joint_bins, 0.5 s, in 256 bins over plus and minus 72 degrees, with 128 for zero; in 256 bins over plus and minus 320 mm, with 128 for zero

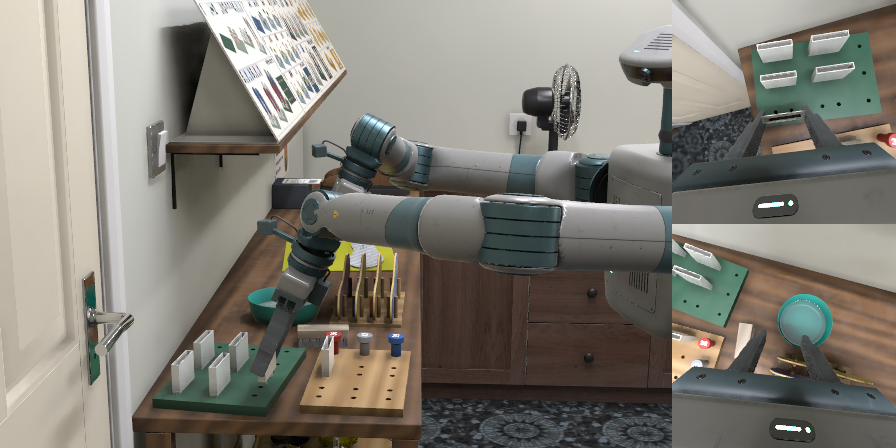R joints 87 50 -69 116 73 -101 71, 634 -283 948, 42 -7 -91, -16 -99 0, 64. L joints 100 23 -100 84 84 -66 42, 773 65 882, 38 -15 -91, -36 -93 0, 68. Torso joints 563. Base. Camera 931 1588 1446, -17 -96 -22, -98 18 -1

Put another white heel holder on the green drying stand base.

128 128 128 128 128 128 128 128 128 127 126 125 130 131 125 115 127 128 128 128
